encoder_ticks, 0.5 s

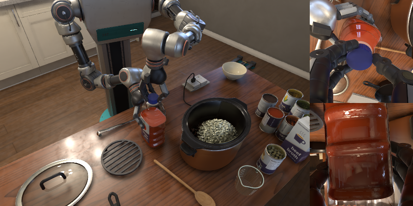R joints 12 -5 -39 106 -25 -67 -60, 626 -28 119, 85 14 -51, -16 99 1, 82, tips 0 -52 145, 23 47 146, 0 47 146, -23 47 146. L joints 86 0 -66 50 -109 106 79, 636 -27 268, 0 0 -100, 85 53 0, 37, tips 0 25 144, 23 -14 146, 0 -30 147, -23 -19 147. Torso joints 678. Base. Camera 1215 -285 825, -67 30 -68, 40 92 1
2186,1988,1606,3256,1765,1288,1366,82,0,-52,145,23,47,146,0,47,146,-23,47,146,3025,2046,1302,2620,805,3251,2941,37,0,25,144,23,-14,146,0,-30,147,-23,-19,147,678,0,0,2048

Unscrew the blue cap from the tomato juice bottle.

2186,1987,1604,3252,1760,1288,1366,67,0,-22,141,23,29,145,0,29,145,-23,28,145,3027,2050,1293,2625,814,3247,3603,23,0,-2,134,23,-7,143,0,-13,142,-23,-1,140,679,0,0,2048
